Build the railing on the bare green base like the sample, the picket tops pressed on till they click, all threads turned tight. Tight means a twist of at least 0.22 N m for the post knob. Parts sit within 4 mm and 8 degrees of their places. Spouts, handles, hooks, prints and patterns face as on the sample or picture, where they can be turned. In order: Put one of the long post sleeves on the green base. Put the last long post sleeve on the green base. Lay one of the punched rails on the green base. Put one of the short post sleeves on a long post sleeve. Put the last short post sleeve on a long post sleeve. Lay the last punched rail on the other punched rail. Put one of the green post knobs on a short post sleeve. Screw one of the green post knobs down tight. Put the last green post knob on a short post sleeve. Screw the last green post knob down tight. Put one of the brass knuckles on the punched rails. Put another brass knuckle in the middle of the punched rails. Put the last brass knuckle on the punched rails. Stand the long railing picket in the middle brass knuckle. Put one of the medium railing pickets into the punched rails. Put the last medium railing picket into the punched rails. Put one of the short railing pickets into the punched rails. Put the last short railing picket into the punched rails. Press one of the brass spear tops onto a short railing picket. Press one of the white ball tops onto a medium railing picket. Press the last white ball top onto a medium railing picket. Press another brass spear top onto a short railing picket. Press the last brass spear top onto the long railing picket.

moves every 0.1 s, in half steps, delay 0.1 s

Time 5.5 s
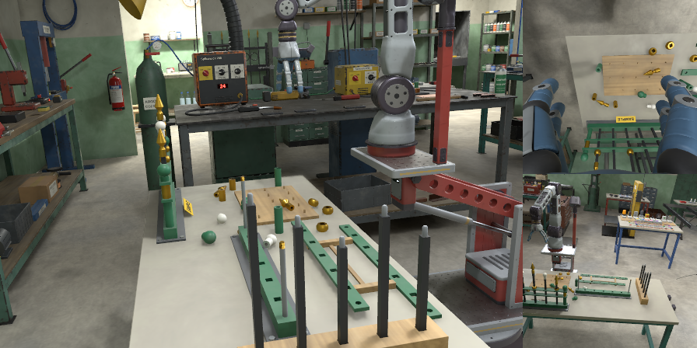C515 R521536651501600500519500402126t518426647i518574647m482574647r482426647e610439647

hold
B500504500
B500514500
B500529500
B500543500
B500553500
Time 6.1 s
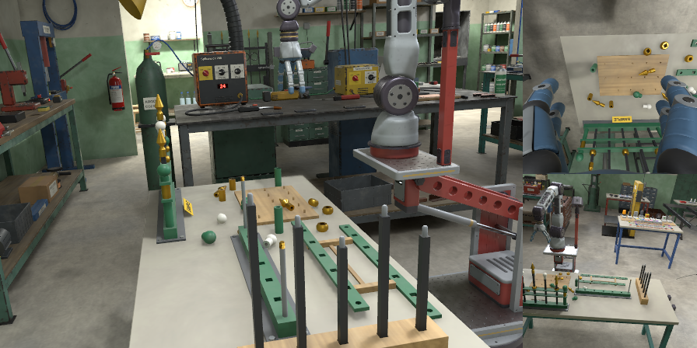C515 R523536643501600500519500402126t518426647i518574647m482574647r482426647e612439642

B500558500
B500561500
B500560500
B500555500
B500547500
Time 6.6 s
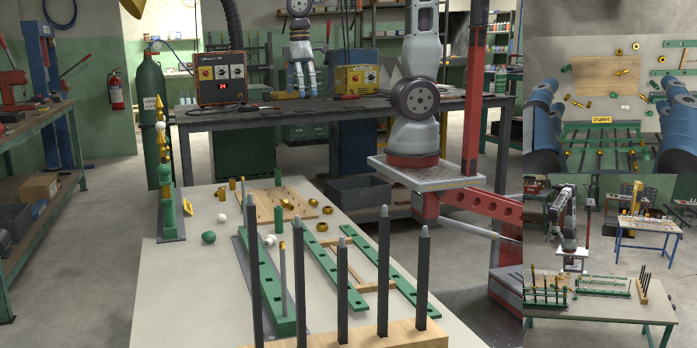C515 R529536612501600500519500402126t518426647i518574647m482574647r482426647e617439611

B500536500
B500522500
hold
hold
hold
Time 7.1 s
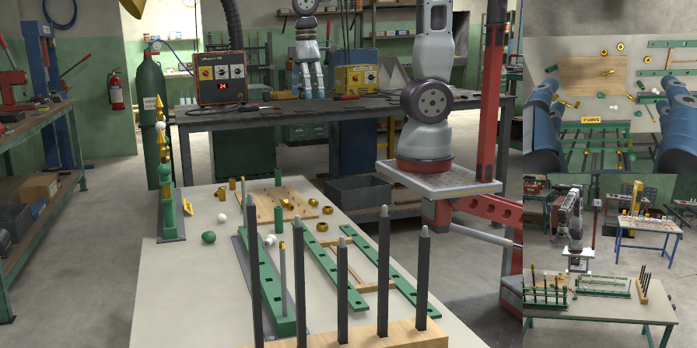C515 R532536598501600500519500402126t518426647i518574647m482574647r482426647e621439595

hold
hold
R499502497
R494514489502504501500t500504500i500496500m500496500r500504500
R487528480502512501500t500507500i500493500m500493500r500507500
R478544468504524501500t500510500i500490500m500490500r500510500
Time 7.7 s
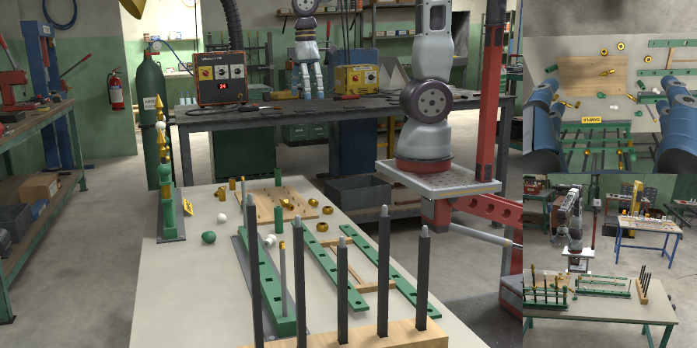C515 R531537598501600500518500402126t518427647i518573647m482573647r482427647e620439595

R476556458507534503500t500510500i500490500m500490500r500510500
R473560455509542504500t500509500i500490500m500490500r500510500
R472556457509546506500t500507500i500489500m500489500r500511500
R474552457508548507500t500505500i500489500m500489500r500511500
R477550461508548507500t500505500i500489500m500489500r500511500
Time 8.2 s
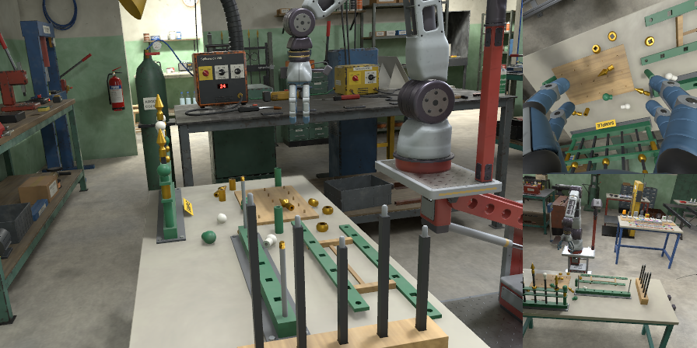C515 R524552587500600508486508401099t518442647i518557647m482557647r482443647e606440594

R478548463510550508500t500506500i500489500m500489500r500511500
R478548463509550510500t500507500i500489500m500489500r500511500
R478546463508550512500t500508500i500489500m500489500r500511500
R477546465508548512500t500509500i500489500m500489500r500511500
R478546463508548512500t500509500i500488500m500488500r500512500
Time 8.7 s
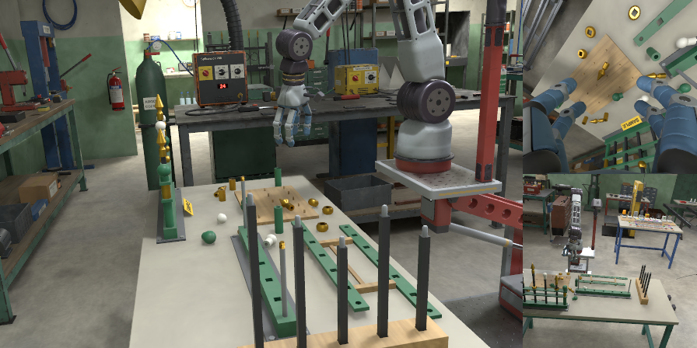C515 R518565577497598518443513419073t518451647i518541647m482541647r482459647e591443587

R478548463507550514500t500509500i500494500m500494500r500506500
R477550461507550516500t500509500i500495500m500495500r500505500
R476554458507548516500t500509500i500496500m500496500r500504500
R473560455507546516500t500505500
R470564451507544516500t500506500
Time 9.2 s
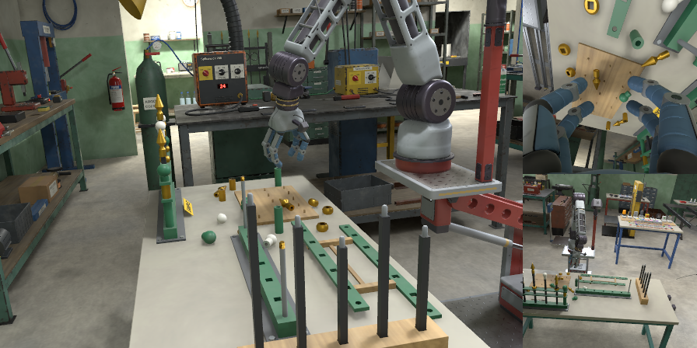C515 R512579567495596528412509454049t518465647i518530647m482530647r482470647e576450576

R472566457505536515500t500504499i500495499m500495499r500505499
R479564466502526512500t500511497i500485495m500485495r500515495
R489552480501514507500t500502500i500500499m500500499r500500499
R497538492i500504501m500504501r500496501
R498520499
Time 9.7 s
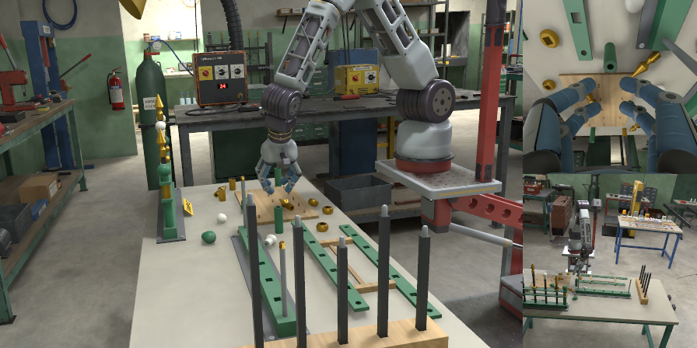C515 R506596558494594534402500481028t518476645i518520644m482520644r482480644e562461564

hold
R500500500
hold
R502502501
R500516506
R497530512501500498500
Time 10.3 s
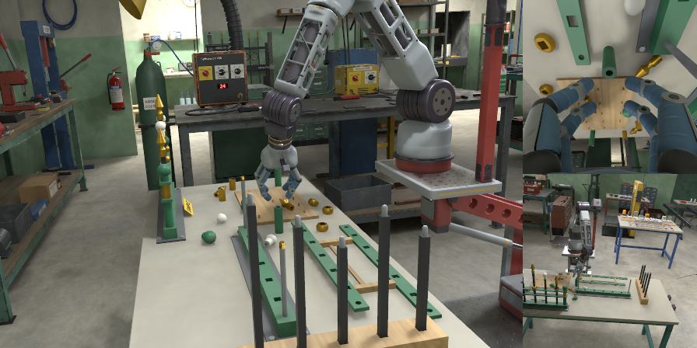C515 R506599558493594534402500481039t518472647i518527647m482527647r482473647e560462563

R497538512
R497540507
R498538506
R499530502
R500518500
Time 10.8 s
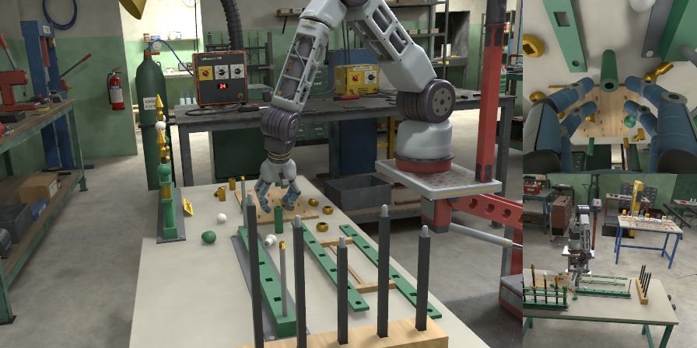C515 R505609560494594534402501481039t518472647i518527647m482527647r482473647e554468561

hold
hold
Rt500502500i500498500m500498500r500502500
Rt500506500i500495500m500495500r500505500
Ri500495500m500495500r500505500
Rt500506500i500495500m500495500r500505500
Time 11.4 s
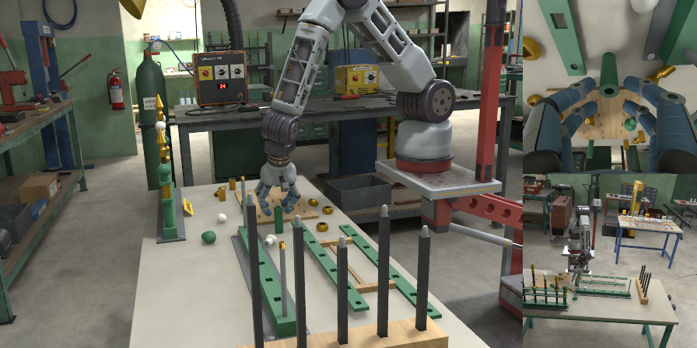C515 R505610560494594534402501481032t518476647i518525647m482525647r482475647e553469561

Rt500506500i500495500m500495500r500505500
Rt500506500i500495500m500495500r500505500
Rt500506500i500495500m500495500r500505500
Rt500500499i500495500m500495500r500505500
Ri500499500m500495500r500505500
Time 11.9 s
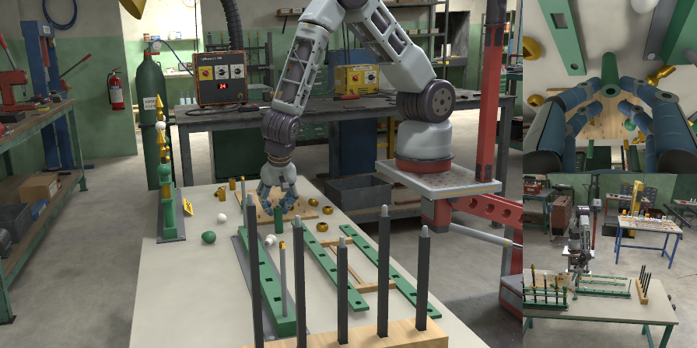C515 R505610560494594534402501481019t518483647i518519647m482518647r482482647e553469561

Rm500495500r500505500
Rm500494500r500505500
Rt500500501m500494500r500506500
Rm500494500r500506500
Rm500494500r500506500
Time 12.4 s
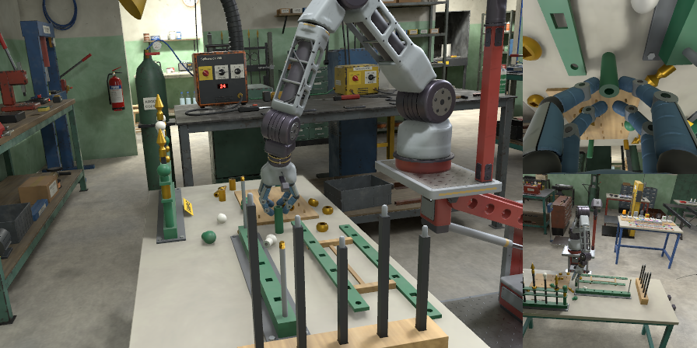C515 R505610560494594534402501481021t518481647i518518647m482510647r482490647e553469561

Rt500502499i500498499m500498499r500502499
Rt500508497i500489496m500491496r500508496
Rt500514494i500481492m500484491r500516491
Rt500517493i500476489m500479488r500521488
Ri500477490
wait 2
R500474500
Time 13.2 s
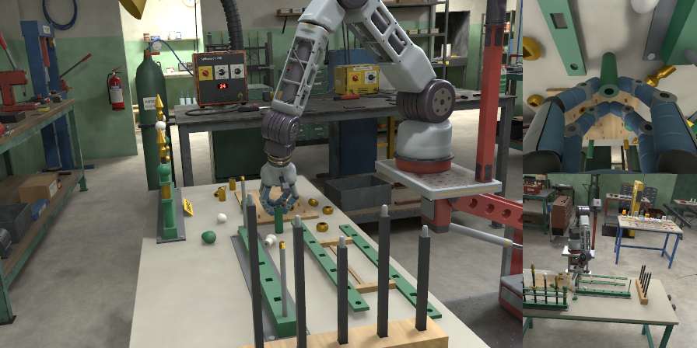C515 R505610560494594534402501481016t518483646i518516646m482505645r482494645e553469561

R500450494
R500436463498494499500
R499436426497486497500
R500442399497478497500
R498452387496474499500
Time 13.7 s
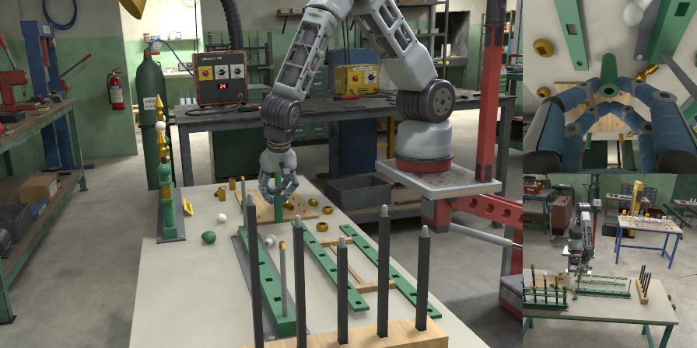C515 R505598552493594533403501476016t518483646i518516646m482505645r482494645e560463561

R498458383494468498500
R498458383494464498500
R498460383494460498500
R498460383496458499500
R497458384496456499500
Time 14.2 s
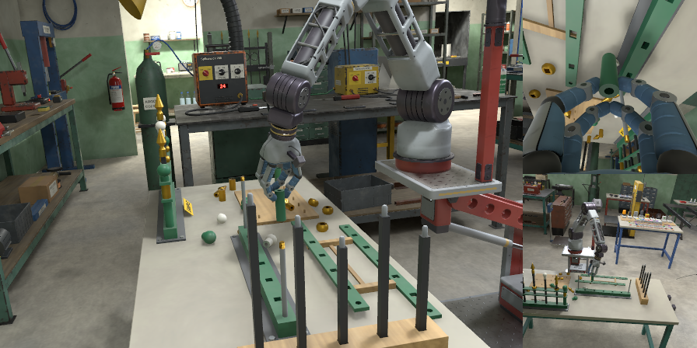C515 R504586520486596526415502448016t518483646i518516646m482505645r482494645e568463551

R498458383496454500500
R499458383497454501500
R499458383499454502500
R497458384499454504500
R497458384499456504500
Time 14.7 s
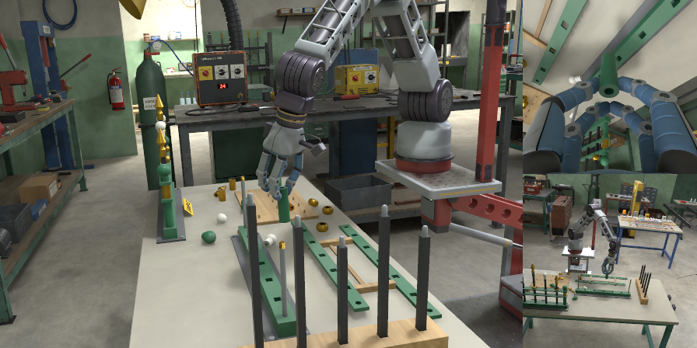C515 R503575488477596516444501417016t518483646i518516646m482505645r482494645e572467541

R498458383499458504500
R498460383500462504500
R498460383500466504500
R497460384500470504500
R498462392500476504500
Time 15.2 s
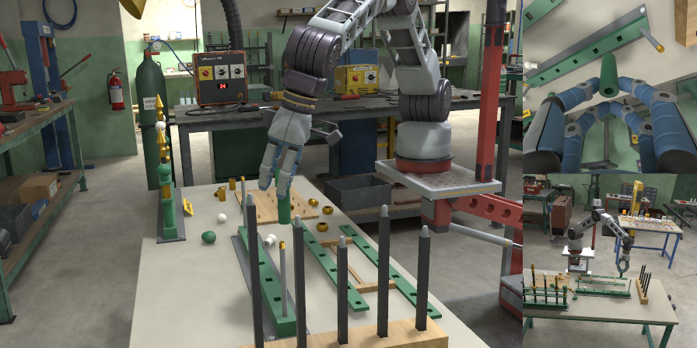C515 R501565456470595507479500402016t518483646i518516646m482505645r482494645e573477527

R497470404500482504500
R497496436
R497520469499496502500
R498518488
hold
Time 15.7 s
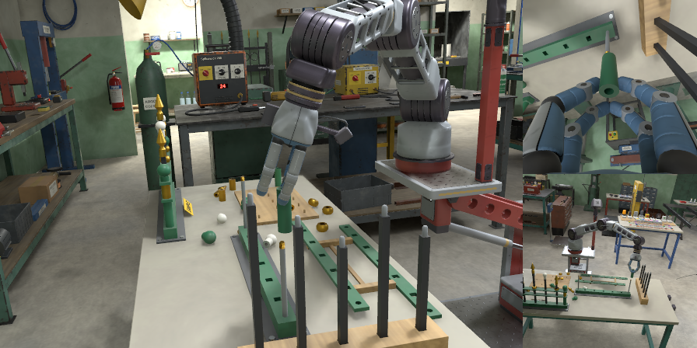C515 R501562436467594503492500400016t518483646i518516646m482505645r482494645e571494515

hold
hold
hold
hold
hold
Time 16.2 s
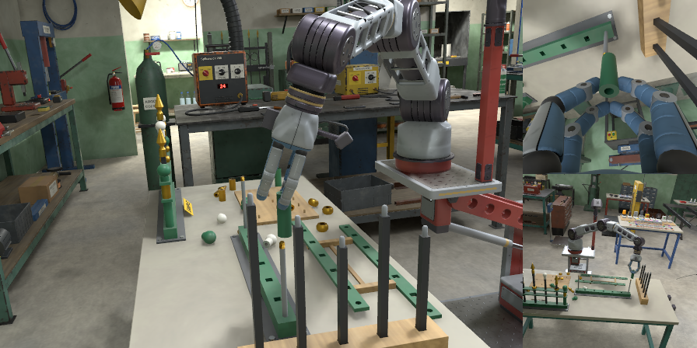C515 R501562435466594503493500400016t518483646i518516646m482505645r482494645e571494515

hold
R499498502
hold
hold
hold
R499500502
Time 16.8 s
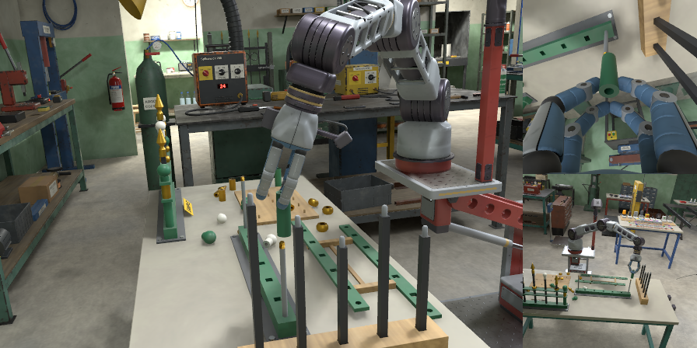C515 R501562435466594503493500400016t518483646i518516646m482505645r482494645e571494515

R497502503501500498500
R495504507
R493506508501500498500
R496506505501500498500
R499510502
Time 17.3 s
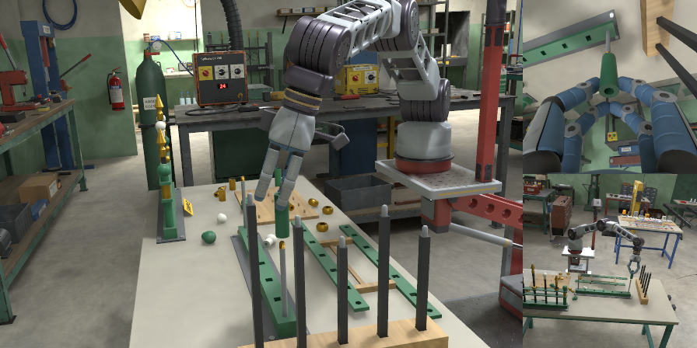C515 R500563437467594503493501400016t518483646i518516646m482505645r482494645e570494515

R500508500
R500508500
R500510500
R502510501
R500510500
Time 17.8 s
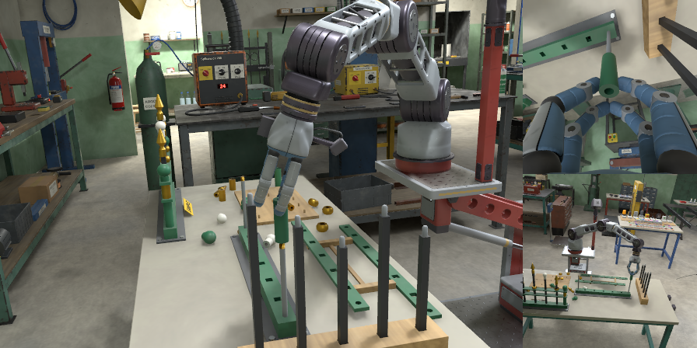C515 R499566437468595503493501400016t518483646i518516646m482505645r482494645e570495515

R500508500
R500508500
R500508500
R500510500
R502510501
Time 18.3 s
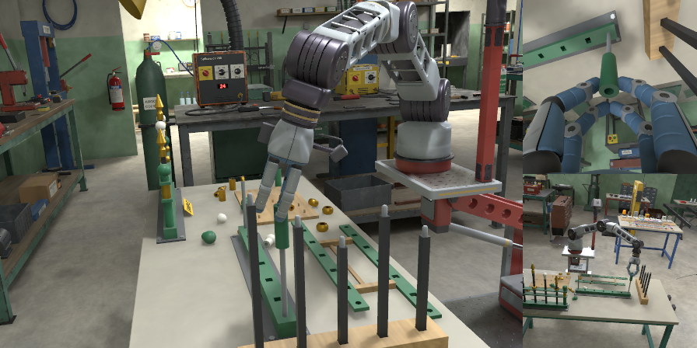C515 R499569437468595503493501400016t518483646i518516646m482505645r482494645e570496515

R502506501
R500502500
hold
hold
R500520500
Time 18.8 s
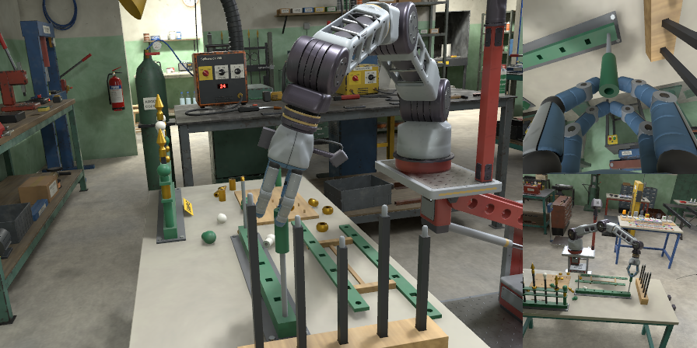C515 R499570437468595503493501400016t518483646i518516646m482505645r482494645e570496515

R500544500
R500562500
R502568501
R500574500
R500576500
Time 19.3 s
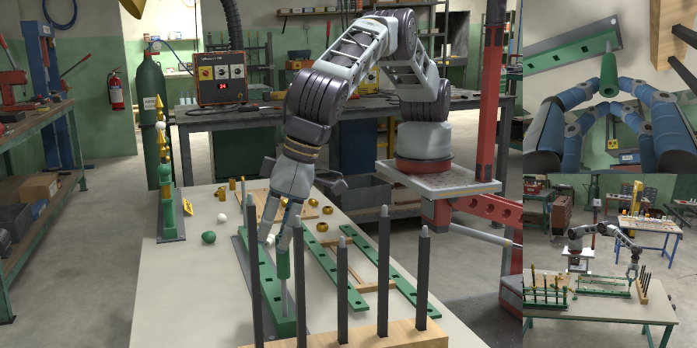C515 R499585437468595503493501400016t518483646i518516646m482505645r482494645e569499513

R500570500
R500564500
R500546500
R500530500
R500512500
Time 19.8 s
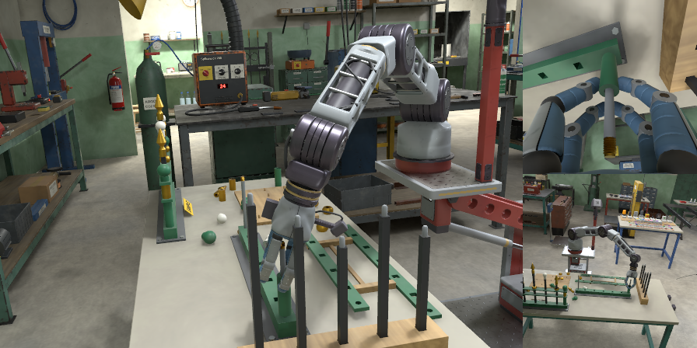C515 R499601437468595503493501400016t518483646i518516646m482505645r482494645e567507510

hold
R502500501
hold
Rt500512495i500483493m500485492r500515492
Rt500504499i500494498m500495498r500505498
Rt500499500i500501500m500501500r500499500
hold
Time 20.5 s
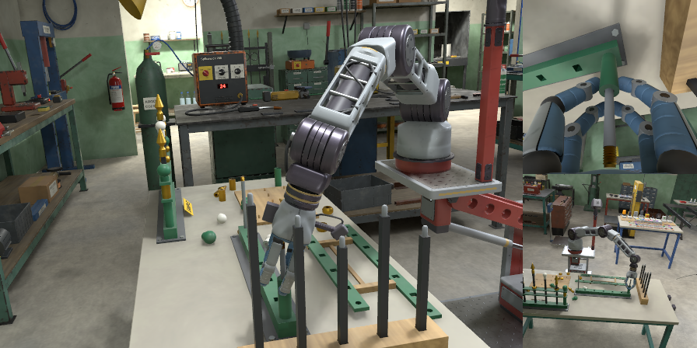C515 R500602437468595503493501400018t518482647i518517646m482506646r482493646e567507510

Rt500499500
Rt500499500i500500499m500501500r500499500
Rt500497500i500502500m500502500r500498500
Rt500493500i500507500m500509500r500491500
Rt500491500i500511501m500516501r500484501
Rt500494500i500508500m500516501r500485501
Rt500498500i500503500
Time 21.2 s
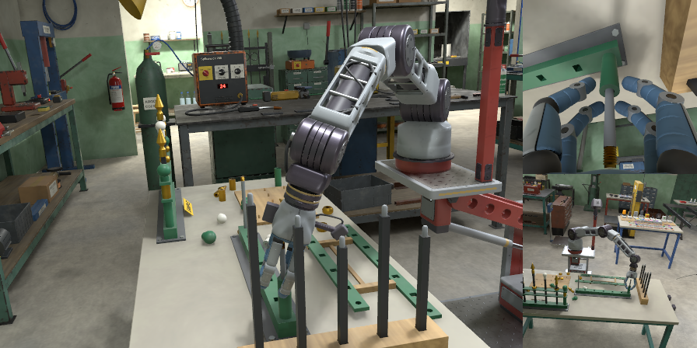C515 R500602437468595503493501400035t518474647i518525647m482517646r482482646e567507510

Rt500501500i500499500r500495500
R500496500t500502500
R500474500
R499444502t500499500i500501500m500503500r500497500
R501410509
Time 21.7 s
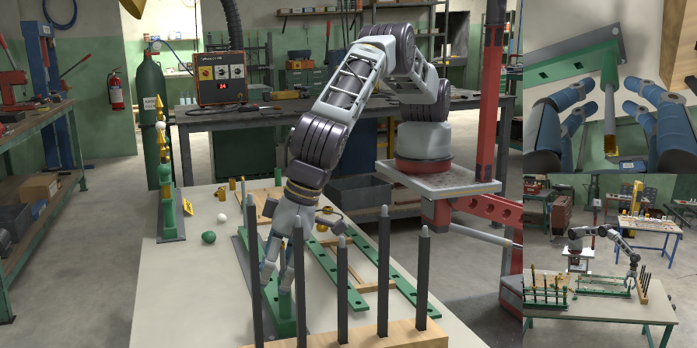C515 R500598437468595503493501400035t518474647i518526647m482525647r482475647e567506511

R502394527500502500500m500502500r500498500
R504410566498508499500
R503442605495514496500
R504466631495518496500
R505482638495520496500
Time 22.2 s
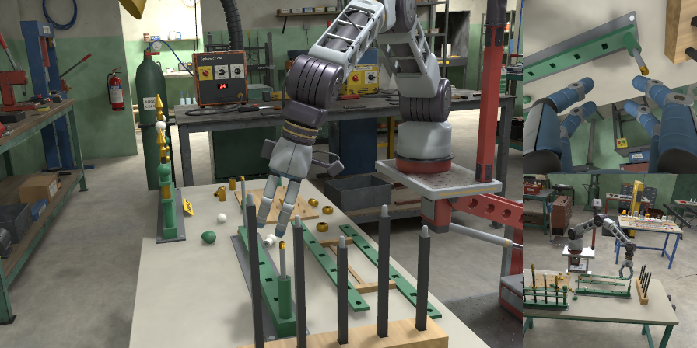C515 R500577453469595503486498401044t518473647i518533647m482527647r482473647e571485522

R507488634493522495500
R507490634491526494500
R507490634491528494500
R505492633493530495500
R505492633493532495500
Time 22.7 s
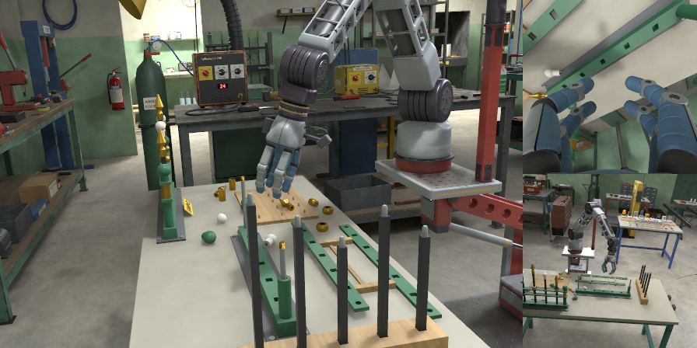C515 R502573490473596502463491407039t518473647i518528647m482527647r482472647e574463545

R505494633492534493500
R505494633492534493500
R505496633492536493500
R505498633492538493500
R505500633492538493500
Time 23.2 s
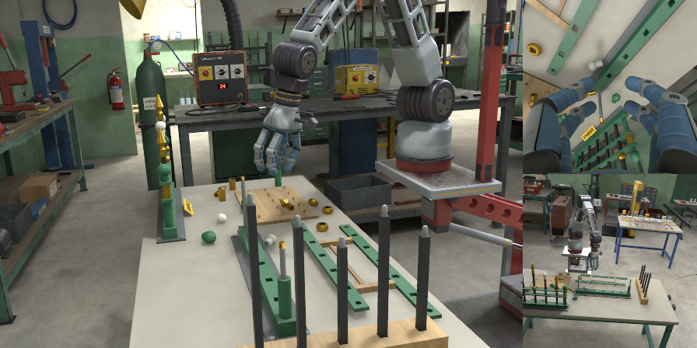C515 R504572526479598502435487425039t518473647i518528647m482527647r482472647e579451566

R505500633494538493500
R505500633494540493500
R505500633494540493500
R505500633496538494500
R504502631497538492500
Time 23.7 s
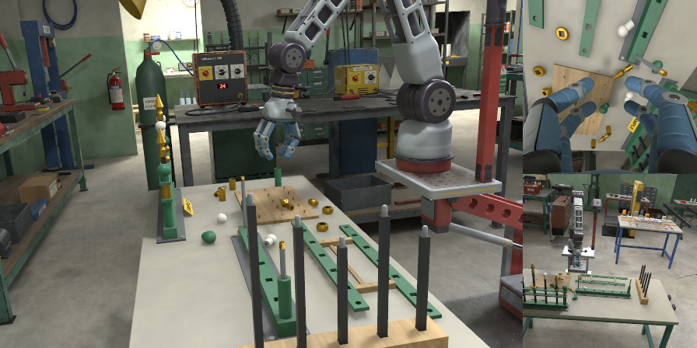C515 R506572563486599501412488454039t518473647i518528647m482527647r482472647e583446582

R505506631497538492500
R505510633497538492500
R503516633499538493500
R502522630499536493500
R504526629498534495500
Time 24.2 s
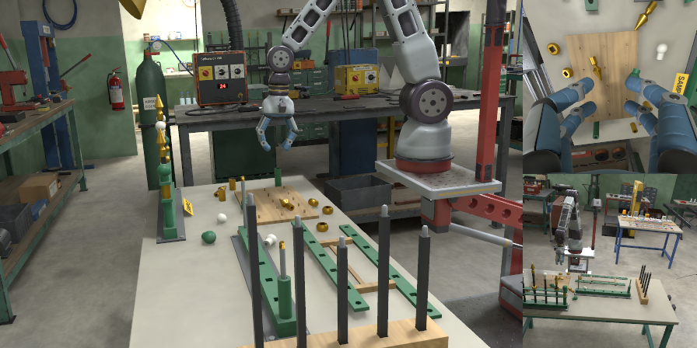C515 R507574599493600500401493488039t518473647i518528647m482527647r482472647e582446595

R504532629500532496500
R504536629500530494500
R503540626500528494500
R503542626501526496500
R503542626501522496500
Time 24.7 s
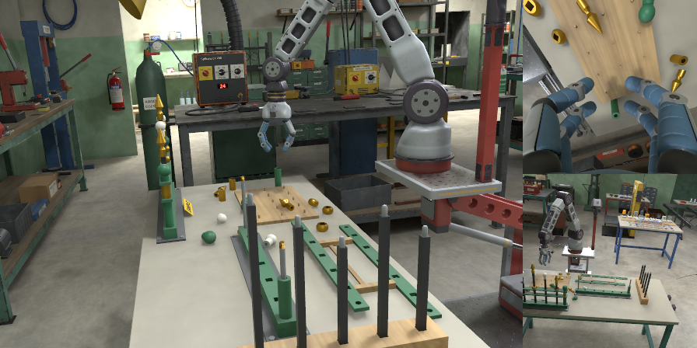C515 R509584633498600499402498517039t518473647i518528647m482527647r482472647e573450610

R501542626501520496500
R501542615501516496500
R503542596501512496500
R502546559503506499500
R500546526
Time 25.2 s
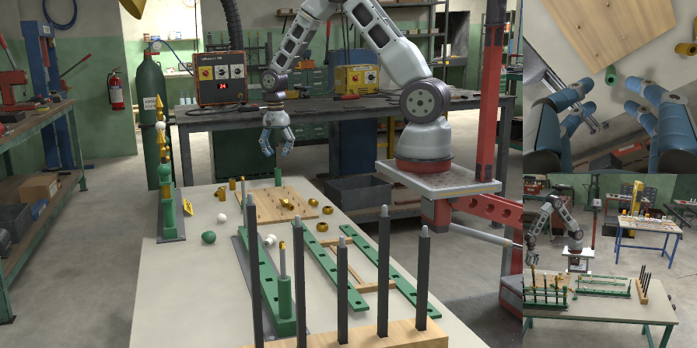C515 R511596663501600499405501532039t518473647i518528647m482527647r482472647e564460628

R500528506
hold
R498500499
hold
hold
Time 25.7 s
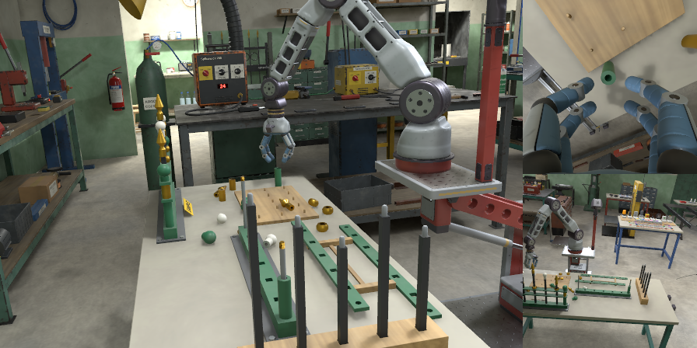C515 R511601665501600500405501532039t518473647i518528647m482527647r482472647e561463631

hold
R502514501
R505530504
R504538506498502499500
R503538503
R501534503
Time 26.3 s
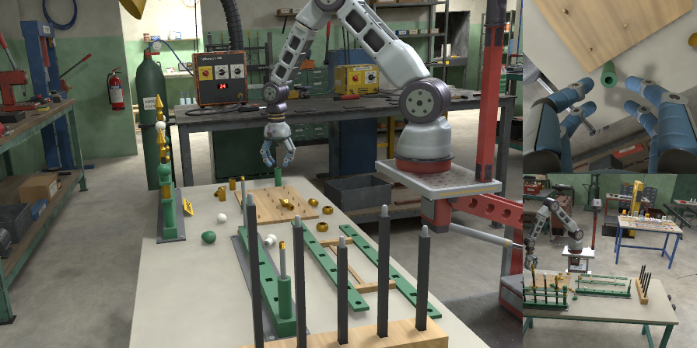C515 R511606666501600500406501533039t518473647i518528647m482527647r482472647e559466634

R500528500
R500516500
hold
hold
Rt500502500i500498500m500498500r500502500
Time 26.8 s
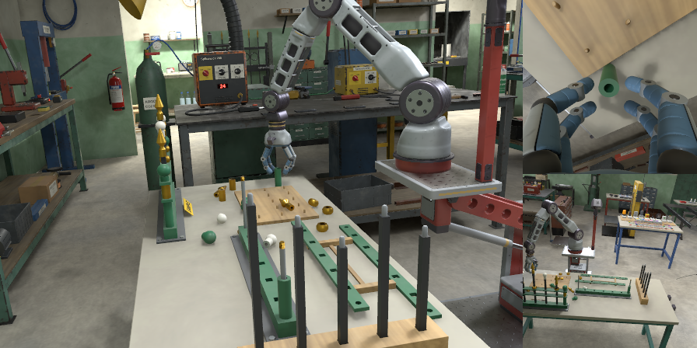C515 R512612666501600499406501533039t518473647i518528647m482527647r482472647e556470636

Rt500505500i500495500m500494500r500505500
Rt500505500
Rt500505500i500495500m500494500r500505500
Rt500505500i500495500m500494500r500505500
Rt500505500i500495500m500494500r500505500
Rt500505500i500495500m500494500r500505500
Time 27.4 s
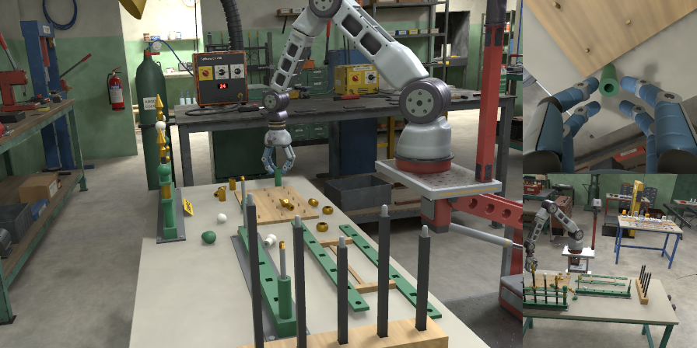C515 R512612666501600499406501533024t518480647i518521647m482519647r482479647e556470636

Rt500501500i500495500m500494500r500505500
Rt500499500i500499500m500494500r500505500
Rm500494500r500505500
Ri500501500m500494500r500505500
Rm500494500r500505500
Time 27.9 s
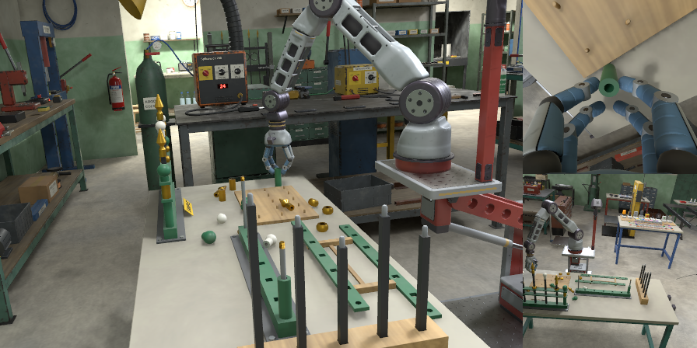C515 R512612666501600499406501533022t518480647i518518647m482511647r482486647e556470636

Rm500494500r500505500
Rr500505500
Rr500505500
Rt500504499i500495499m500495498r500504499
Rt500510497i500486495m500486493r500512494
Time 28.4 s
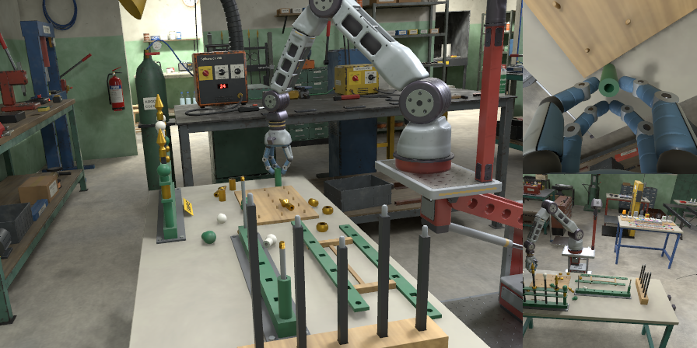C515 R512612666501600499406501533022t518480647i518519647m482506648r482492647e556470636

Rt500516494i500478491m500478488r500520489
Rt500517493i500477489m500476486r500522487
Ri500476490r500522488
hold
Ri500477490
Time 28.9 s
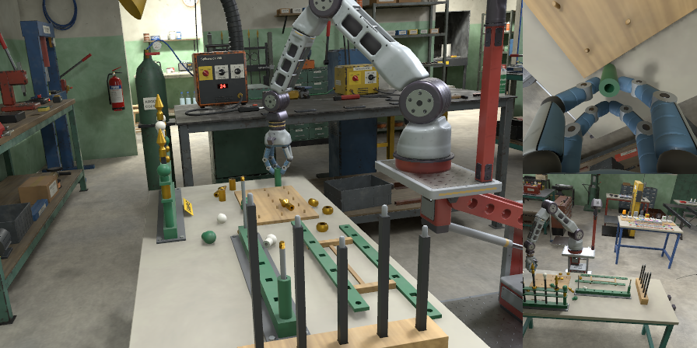C515 R512612666501600499406501533017t518483646i518516646m482504646r482493646e556470636

Rt500516493
R500494500
R500472500
R497448492500498500500
R489434457500494500500
R480434415500490500500
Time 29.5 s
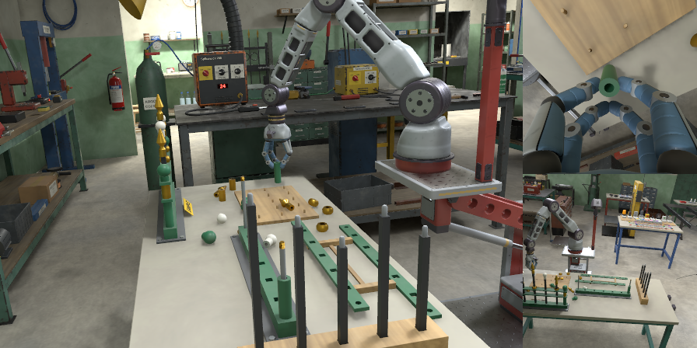C515 R511605664501600500405501532017t518483646i518516646m482504646r482493646e558466634

R473442390500486500500
R470452382500482500500
R471456379498478499500
R472456377498474499500
R469456378498472499500
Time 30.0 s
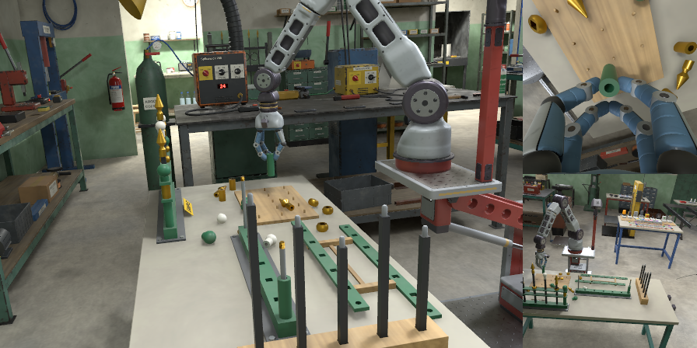C515 R503590634501600500401501516017t518483646i518516646m482504646r482493646e563457615

R469454378497470501500
R470454380497470501500
R470454380500470500500
R469456378500470500500
R469456378498470499500
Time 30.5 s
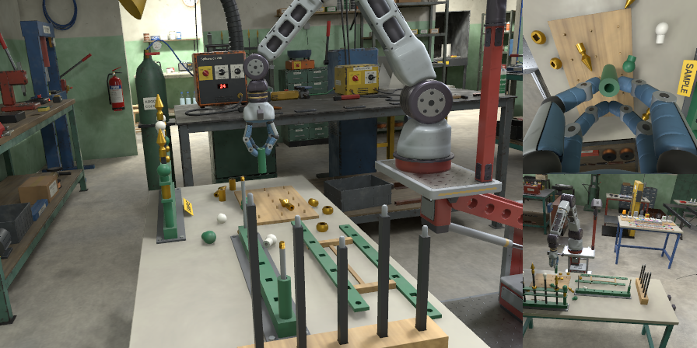C515 R495578601501600501401501488017t518483646i518516646m482504646r482493646e567453598

R469456380498472499500
R469456380498474499500
R469454380497476501500
R469456380498478499500
R471458385498484499500
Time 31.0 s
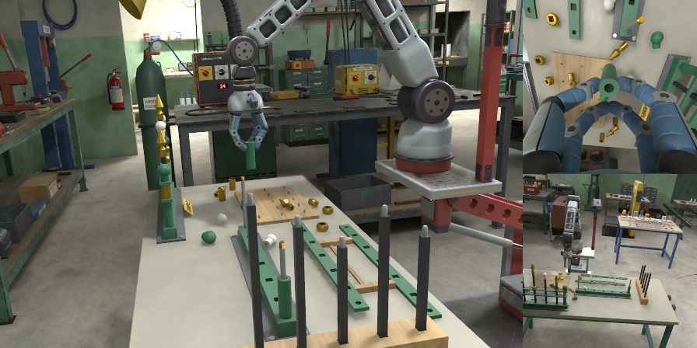C515 R486566568501600501407501464017t518483646i518516646m482504646r482493646e566453585

R474466397498488499500
R484492431
R490520466499496502500
R496520490
hold
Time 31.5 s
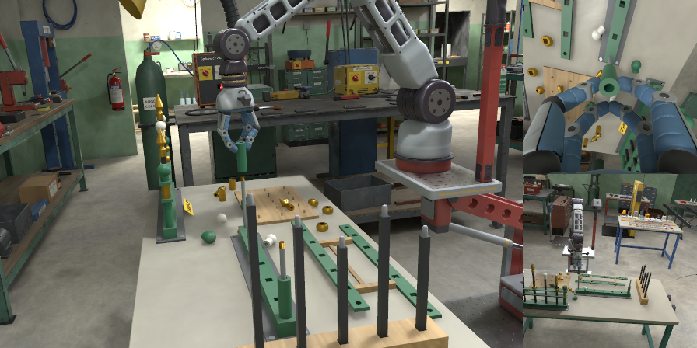C515 R481564549501600501410501456017t518483646i518516646m482504646r482493646e562458575

R502500501
hold
hold
hold
R499500502498500499500
R500502504496500499500
